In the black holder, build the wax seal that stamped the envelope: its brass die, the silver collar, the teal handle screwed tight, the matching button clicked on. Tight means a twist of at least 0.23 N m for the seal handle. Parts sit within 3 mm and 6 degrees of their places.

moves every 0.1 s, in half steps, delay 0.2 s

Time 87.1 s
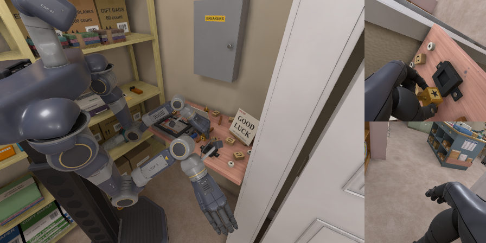C535 R525638320534594498533486407096t515488623i521606624m504606625r487607622l472604602e439644342 L525651421526592530425500566015t516474624i516434625m506455563r490457556l478458551e429643431

L510522482
Lt503478493
L496498503500500498500
hold
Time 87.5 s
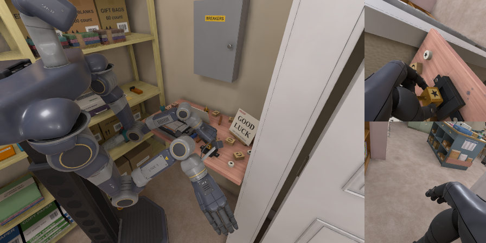C535 R525638320534594498533486407096t515488623i521606624m504606625r487607622l472604602e439644342 L528657415526592530425499566015t516474624i516434625m506455563r490457556l478458551e430643430

hold
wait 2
R496498499 L498498502
hold
hold
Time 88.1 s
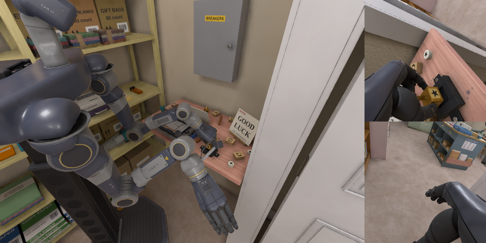C535 R525638320534594498533486407096t515488623i521606624m504606625r487607622l472604602e439645342 L528656416526592530425500566015t517474624i516434625m506455563r490457556l478458551e430643430

R498498500
hold
L498500498500500498500
L498504498501504496500
L495508497503506493500
L495508497503504493500
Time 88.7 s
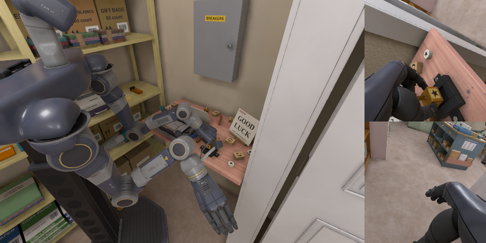C535 R525638320534594498533486407096t515488623i521606624m504606625r487607622l472604602e439645342 L529657416528591530426500567015t517474624i516434625m506455563r490457556l478458551e429643430

L496508499501502496500
L498508498
L498510500
L498508500
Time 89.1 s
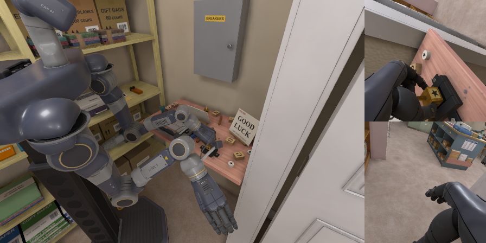C535 R525638320534594498533486407096t515488623i521606624m504606625r487607622l472604602e439645342 L528660415531590531427502568015t517474624i516434625m506455563r490457556l478458551e426644430

L498508500
hold
Lt500478493
hold
